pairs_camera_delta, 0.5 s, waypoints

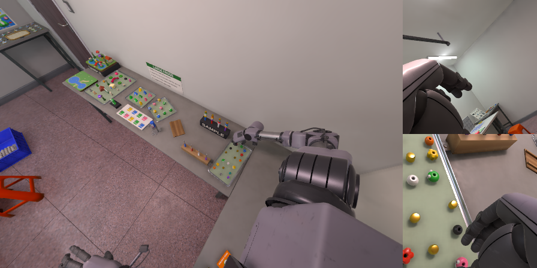R 280 72 989, 29 42 86, -95 7 29, 28, tips 15 26 125, 22 68 126, 5 68 125, -11 40 66, -27 37 59. L -378 407 457, -77 13 63, 58 56 59, 96, tips 15 12 123, 26 -105 124, 5 -106 125, -16 -106 122, -40 -102 103. Base. Camera 983, 0 -50 -87

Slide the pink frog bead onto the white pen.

R: position x=-4 y=-16 z=+36 rotation rx=-4.1 ry=-10.0 rz=+5.5 grip=-1 thumb thumb_x=+0 thumb_y=+0 thumb_z=+0 index index_x=+0 index_y=+0 index_z=+0 middle middle_x=+0 middle_y=+0 middle_z=+1 ring ring_x=+0 ring_y=+0 ring_z=-1 little little_x=+0 little_y=+0 little_z=+0 | L: position x=+0 y=+0 z=+0 | base forward=+0 left=+0 turn_left=+0.0
